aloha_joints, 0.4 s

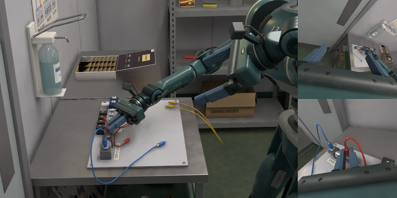R joints 41 34 -60 81 -134 11 7, 627 -95 76, 75 58 -33, 61 -79 -1, 11. L joints 3 72 50 106 -75 90 10, 393 444 447, 73 -44 -53, -28 -89 37, 110. Torso joints 467. Base. Camera 554 1345 795, -4 -92 -39, -100 6 -3
[0.061, 1.257, 0.870, 1.856, -1.312, 1.571, 0.183, 1.00, 0.717, 0.596, -1.051, 1.416, -2.347, 0.200, 0.125, 0.10, 0.467, 0.000, 0.000, 0.000]

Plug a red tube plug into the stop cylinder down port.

[0.060, 1.262, 0.861, 1.851, -1.311, 1.564, 0.180, 1.00, 0.729, 0.581, -1.094, 1.363, -2.320, 0.174, 0.105, 0.00, 0.466, 0.000, 0.000, 0.000]
